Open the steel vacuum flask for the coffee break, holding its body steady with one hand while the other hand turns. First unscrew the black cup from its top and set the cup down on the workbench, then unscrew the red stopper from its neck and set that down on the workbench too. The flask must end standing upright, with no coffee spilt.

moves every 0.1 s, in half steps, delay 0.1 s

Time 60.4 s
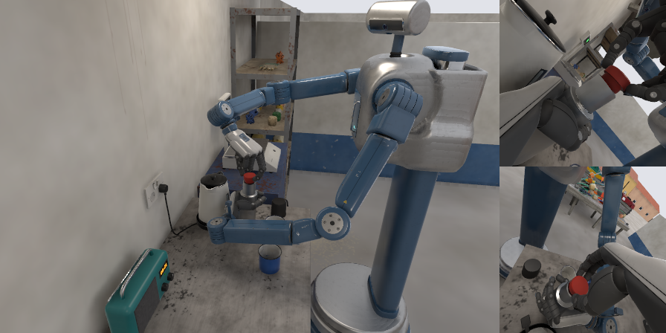C525 R501647539500600500586500448043t521534677i535598678m509598678r486561579l469559572e538582638 L513679548591502542542504409001t523454670i530426674m506436670r484432669l461386656e574657470

Rt503531491i497483495
Rt503530492m499486495
Rt503531491m500486495
R502496502t504533490i497482495m500485495
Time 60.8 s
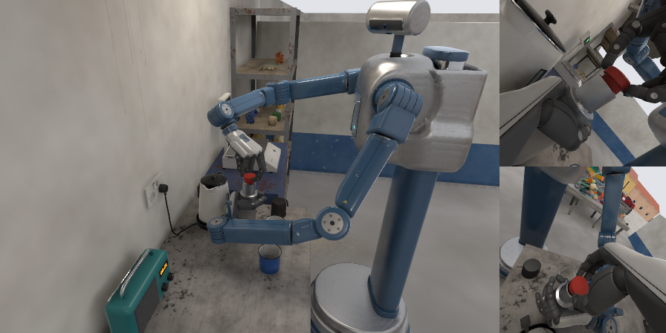C525 R501647539500600500586500448043t521533677i534598678m509598678r486561579l469559572e538582638 L513679548591502542542504409001t523454670i530426674m506436670r484432669l461386656e574657470

R504480502500504500500
R506462502500508500500t504534490i498481495
R534458505500518502500t504535490i498481495e497484540
R571470507498526502500m500484494e499492574
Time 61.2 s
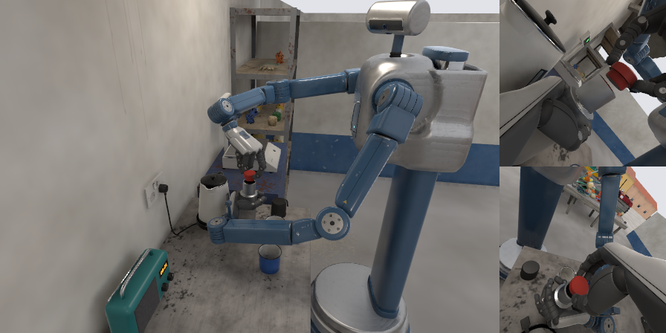C525 R503642538500600500582500443043t521534676i534598678m509598678r486561579l469559572e538580642 L513679548591502542542504409001t523454670i530426674m506436670r484432669l461386656e574657470

R601486511498530500500t504534490e505504592
R613496512498530498500e511514589
R615504512498532498500t503533491i497482495m499485495e512512581
R615508510498532498500e513508573
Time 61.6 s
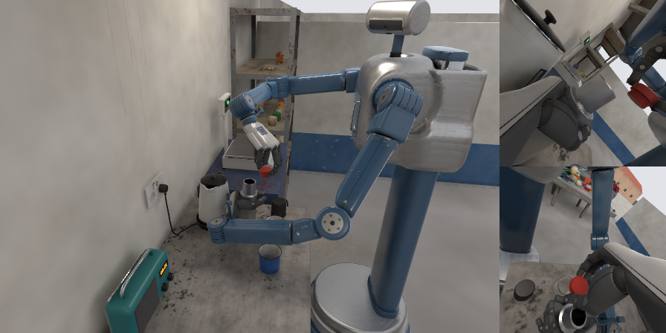C525 R526641541498600501566502425043t521534677i534598678m509598678r486561579l469559572e539579661 L513679548591502542542504409001t523454670i530426674m506436670r484432669l461386656e574657470

R611518508498532498500
R605532508498530496500 L504498500
R593556509498530496500 L502480498
R579578508498530498500e515530541 L499458492502496498500
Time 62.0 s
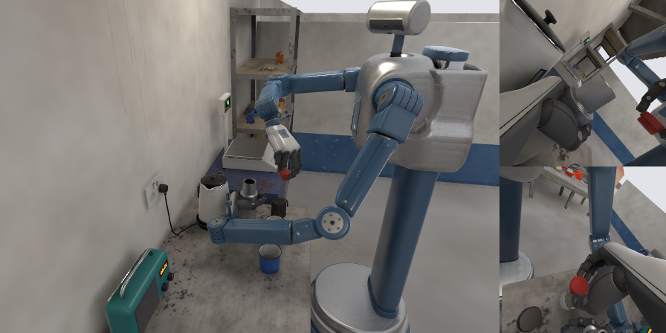C525 R545649542500600501548501413043t521534677i534598678m509598678r486561579l469559572e542581672 L513677548591501542542504409001t522454670i530427674m506436670r484432669l460386656e574657469

R559594506498532498500e514536531 L488450467502486500500
R540600505498532498500 L475460436500474502500t504471491l501501500
R524608502498532500500 L465478412498466502500
R512612501498530500500 L461490407498466502500
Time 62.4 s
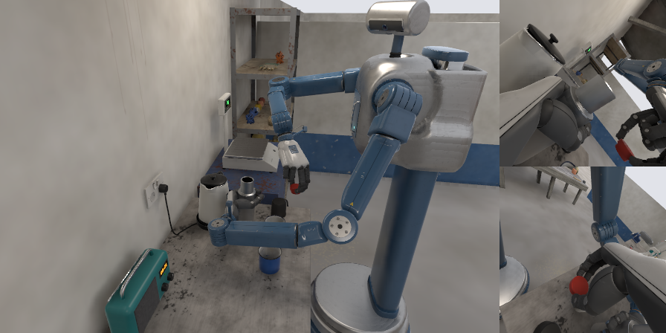C525 R552667542500600501530501405043t521534677i534598678m509598678r486561579l469559572e544589677 L508671537584500555555505416001t522454670i530427674m506436670r484431669l461387656e580655460

R504612504498530500500 L461494407498466502500e523480456
R502612506498530500500 L461494409498466502500e521480458
R502608504498528502500 L461494409498466502500e521482460
R504602504498526504500 L463494408498466502500e518486467
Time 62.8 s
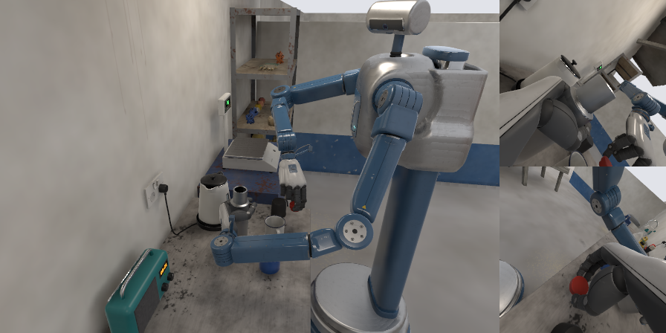C525 R552689542501600501510501401043t521534677i534598678m509598678r486561579l469559572e549603678 L498671519568500573573504432001t522454670i530427674m506436670r484431669l461387656e586652451

R504582504498520504500 L463492408498468502500l501501500e516486471
R504562504498512502500 L463494410498468502500e512486475
R502544502498506502500 L461494413496468502500e508486477
R502530502 L461494411496468502500e508486479
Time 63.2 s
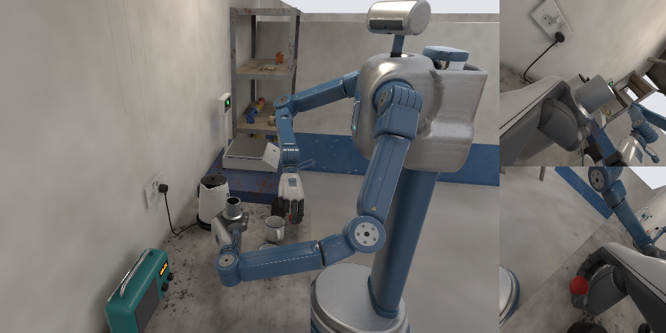C525 R552703542501600500500500400043t521534677i534598678m509598678r486561579l469559572e554614678 L489671501550499587586504450001t522454670i530427674m506436670r484431669l462388656e591650446

R504520502 L461492411496468502500e505486482
R504518504 L461492413498468502500e503488484
R502512504 L461492413496468502500e501488486
L464494414496470502500e497488488
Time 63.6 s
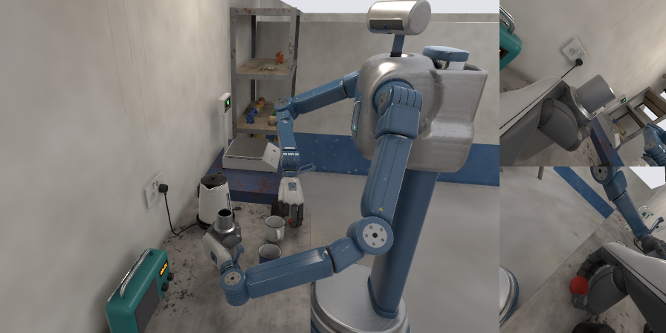C525 R552706542500600500500500400043t521534676i534598678m509598678r486561579l469559572e554616678 L479671481527500596596504473001t522454670i530427674m506436670r484431669l462388656e594648442

Rt504535490i497480495m500484495 L461492413496470500500e493486488
L462492415496470500500r501503499l501500500e491488491
L464492420496472502500e489488491
L469492430496474502500e487488493
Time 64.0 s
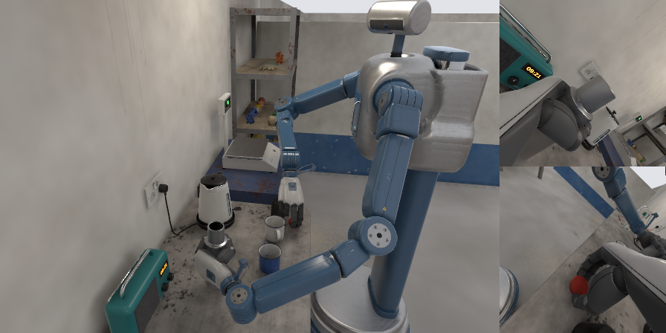C525 R552706542500600500500500400043t521534676i534598678m509598678r486561579l469559572e554616678 L470672464508499600600505492001t522454670i530427674m506436670r484432669l463387655e594646440

L476502450496480500500r500502499l501500500e484492499
L486514471496488500500e477496508
Rt504533490 L495524490e475500512
L500520500e475498512
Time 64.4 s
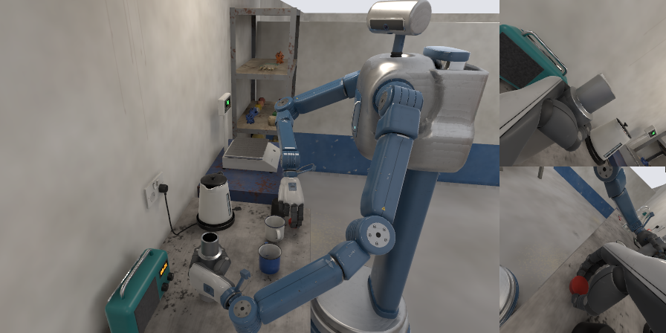C525 R552706542500600500500500400043t521534676i534598678m509598678r486561579l469559572e554616678 L467675458501499600600504499001t522454670i530427674m506436670r484432669l464387655e591646441

L502516504e477496510
Rt504534490m499483494 L502514504
L502508502494498500500
L504504504t504471491l497500500
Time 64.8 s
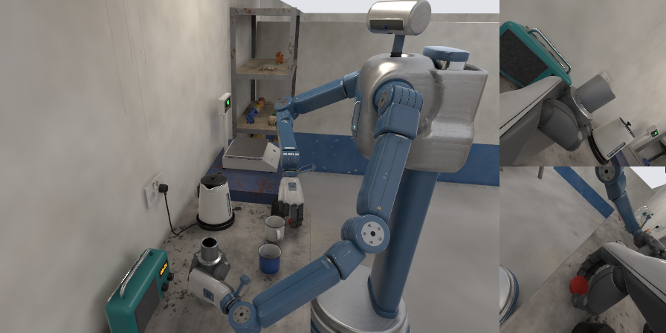C525 R552706542500600500500500400043t521534676i533599678m508599678r486561579l469559572e554616678 L466678458500501600600505500001t523454670i530426674m506436670r484432669l463387655e589646442

hold
hold
Ll500501500
hold
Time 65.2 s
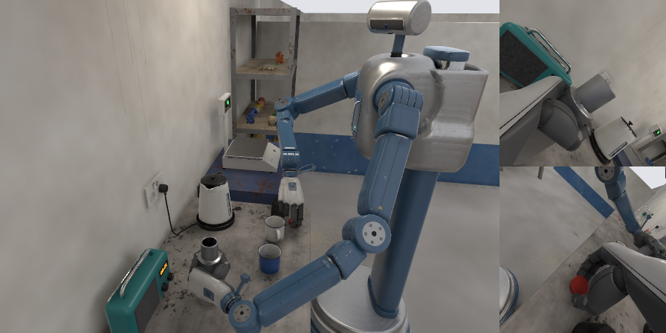C525 R552706542500600500500500400043t522534676i533599678m508598678r486561579l469559572e554616678 L466678458500501600600505500001t524454671i530426674m506436670r484432669l461387655e590646442

R502504504t504535490i498478494
Rt502522495i498487497m500489496 L504504502500500500500t502482495i498515494r500501500
R502502502t500504500i499498500m500498500 L504500500t500497499i500503499r500501500
R502498502t500499500i499500500m500501500 L504498500t500501500i501500500m500499500r500499500l500499500
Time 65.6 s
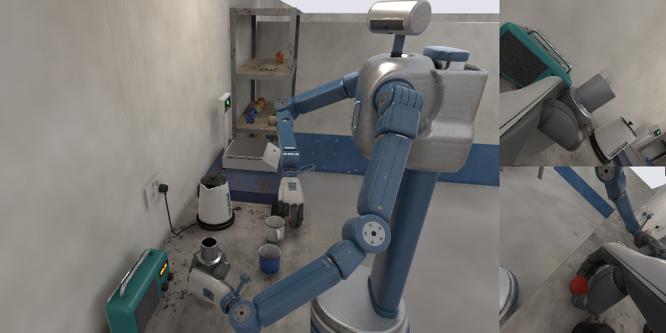C525 R552706542500600500500500400045t521533677i533599679m508599678r486561579l469559572e554616678 L466678458500501600600505499005t524456671i530425674m506436670r484432669l461388655e589646442

R502484504i500501500 Li501500500l500498500
R502464504 Li500500499m500498500r500498500
R504438502t500500499i500501500m500501500 Lt500498499i499501499m500498500l500498500
R508424505498500502500t500498500i500503500m500503500 L506496504t499502500i499496500m500494501r500494501l500495500
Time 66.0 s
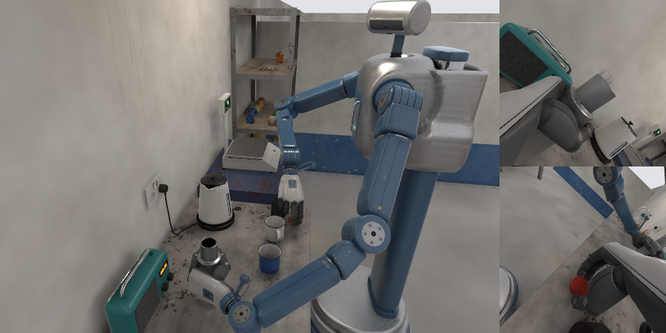C525 R552700542500600500500500400048t521532676i534601679m508601678r486561579l469559572e553613680 L466679457500501600600504500008t524458671i531422674m506435670r484430669l461386656e589646442

R515416513496500504500t500494500i500507500m500507500r500499502l501498503 Lt498510504i500485503m499483505r500486501l500492500
R524418524493500509500t500497500i500503499m500503499r500500504l501498505e503466540 Lt497518505i499476503m499475506r499478502l500489500
R539420539487500513500t500496500i500504499m500504499r500499504l500498504 Lt497520505i499472503m500474505r499477502l501494500
R550422550483500517500i500501500m501501500r500498509l501497504 Lt499514502i498474501m500477503r499478502l500490497
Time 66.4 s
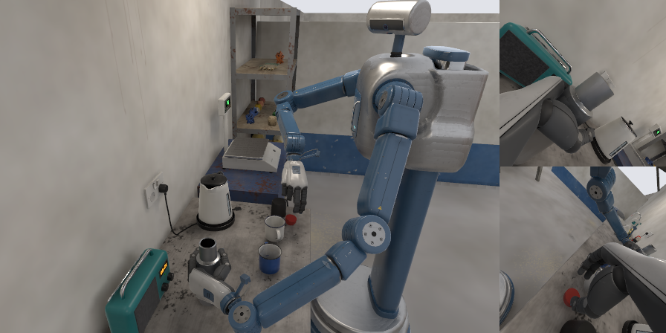C525 R557681547492599493499492400059t521527676i534607678m508607678r486559584l469557577e555607689 L466679457501501600600505499058t521478677i529393678m506405677r483404672l461373655e590646442

R556428558481498519500t500495500i500504500m501504500l501499506 Lt500510500i500489500m500481501r499482501l500489496
R556432556481498519500t500497500i500502500r500499507 Lt500509500i501496500m500484501r499485500l500487494
R552444550483500517500t500495500i500505500m500505500l500501504 Lt500510500i501498500m500487500r500487500l501487494
R541454541487500513500t500498500i500502500m500502500r500500502 Lt500511500i500493500m500488500r500488500l499490495
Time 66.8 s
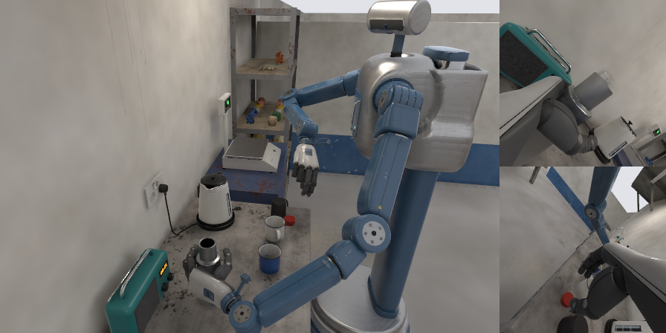C525 R566668557479596480501480402068t521522676i534611678m509611678r486558592l470556583e568610707 L467678458500501600600505500085t521490677i530383678m506384678r482383672l462360649e590646442

R530468530491500509500t500495500i500504500m500504500r500500502l500500502 Lt500511500i500491500m500489500r500489500l500496498
R519478519494498506500t500493500i500506500m500507500 Lt500511500i500490500m500489500r500489500l499495497
Rt500493500i500507500m500507500 Li500492500
Lt500503500i500496500
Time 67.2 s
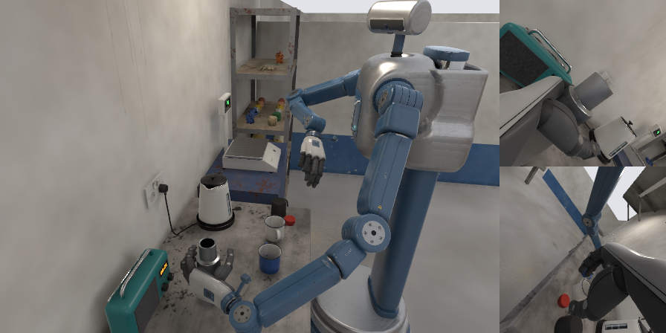C525 R569664560475594476503476403082t521515676i534618678m509618678r486558594l469556584e574611714 L466679458500501600600505500109t521502677i530372678m505372678r482371673l461357648e589646442

R502500502 Lt500499500
L504494496t500498500l499496498
L503488486t500497500l499497498
L504482472496500500500t500497500l499498499
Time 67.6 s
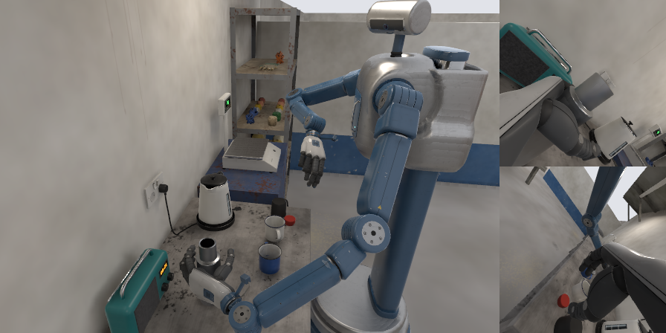C525 R569664560476594476503476403083t521514676i534619678m509619678r486558594l469556585e574611714 L466678455500501600600505500107t521500677i530371678m505371678r482371673l461355647e589645442

L503478462494500500500t500497500
L505472454494500500500t500497500l500501501
L502468450492500501500l500502501
L504462446488500499500l500502501
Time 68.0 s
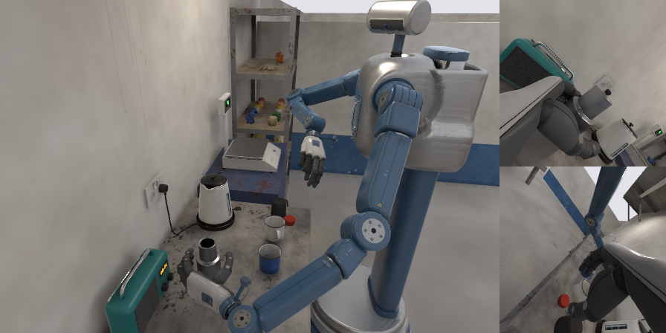C525 R569664560476594476503476403083t521514676i534619678m509619678r486558594l469556585e574611714 L466673446500506600600505500104t521497677i530371678m505371678r482371673l461357648e587640438

L504452440482500499500l500501501
L505444433476500500500l499500500
L503432430470500502500l500501500e492434448
L503420430466500501500l500501501
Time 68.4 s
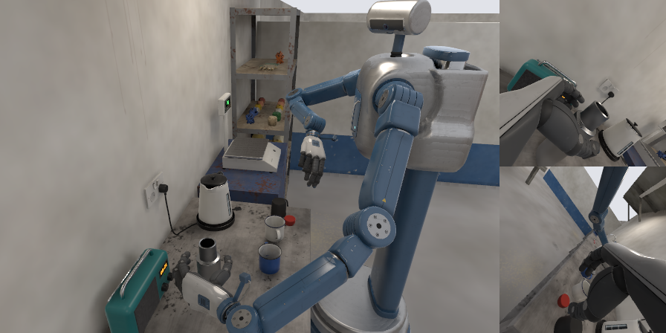C525 R569664560476594476503476403083t521514676i534619678m509619678r486558594l469556585e574611714 L466663431500524597600504499104t521497677i530371678m505371678r482371673l460359649e587630429

L503406434464500501500l500501501
L504402442462500501500l500502501
L504408452464500501500
L503422464470500500500l500502501
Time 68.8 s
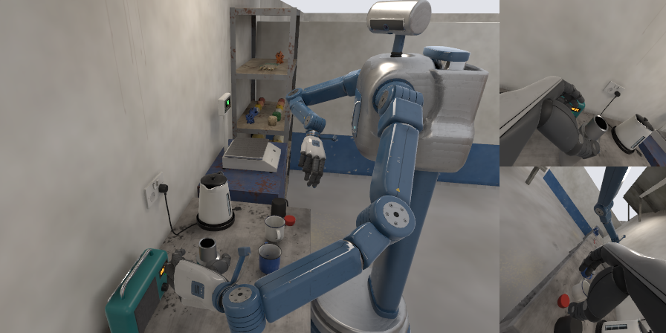C525 R569664560476594476503476403083t521514676i534619678m509619678r486558594l469556585e574611714 L466648420500545589600504498104t521497677i530371678m505371678r482371673l461364651e591615418

L504442474478500502500
L505462484486500501500l500499500
Ll500501500
Ll500502501
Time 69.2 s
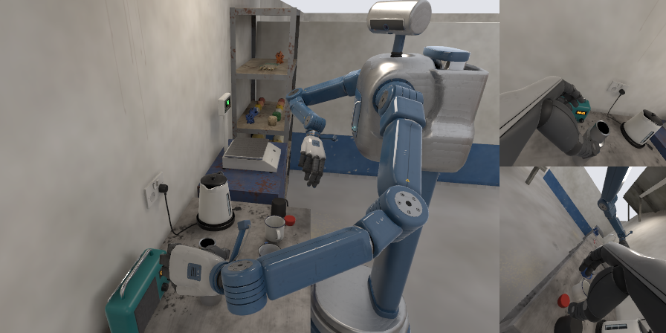C525 R569664560476594476503476403083t521514676i534619678m509619678r486558594l469556585e574611714 L466640415500555584600504497104t521496677i530371678m505371678r482370673l461364652e593608414

L504498504
Ll500502501
Ll500502501
Ll500502501
hold
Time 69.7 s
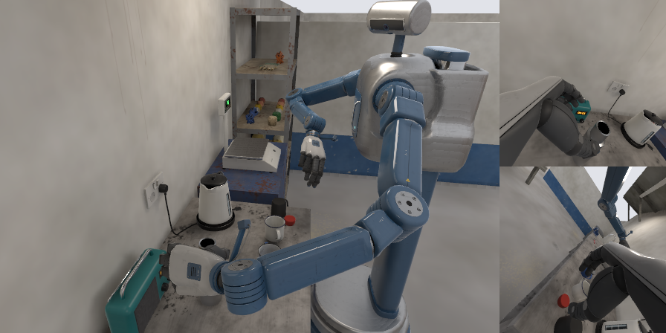C525 R569664560476594476503476403083t521514676i534619678m509619678r486558594l469556585e574611714 L466640415500554584600504497104t521496677i530371678m505371678r482371673l461367653e593608414

R502498504 L506496506
hold
hold
L504496502
hold
